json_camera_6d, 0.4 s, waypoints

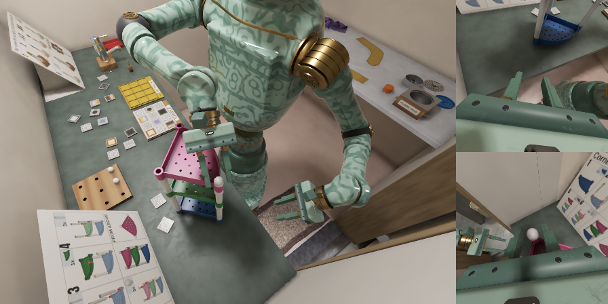R -22 62 469, 20 97 10, -96 22 -17, 39. L 163 184 649, -74 40 54, 1 -80 60, 40. Base. Camera 754, 3 -56 -83
{"right": {"position": [-0.022, 0.062, 0.469], "rotation": [0.188, 0.057, -0.981, -0.961, 0.217, -0.171], "gripper": 0.039}, "left": {"position": [0.163, 0.184, 0.649], "rotation": [-0.675, -0.446, -0.588, 0.009, -0.802, 0.598], "gripper": 0.040}, "base": [0.000, 0.000, 0.000]}

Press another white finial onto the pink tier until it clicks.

{"right": {"position": [-0.024, 0.055, 0.464], "rotation": [0.188, 0.061, -0.980, -0.961, 0.217, -0.171], "gripper": 0.044}, "left": {"position": [0.163, 0.184, 0.649], "rotation": [-0.675, -0.446, -0.588, 0.009, -0.802, 0.598], "gripper": 0.040}, "base": [0.000, 0.000, 0.000]}
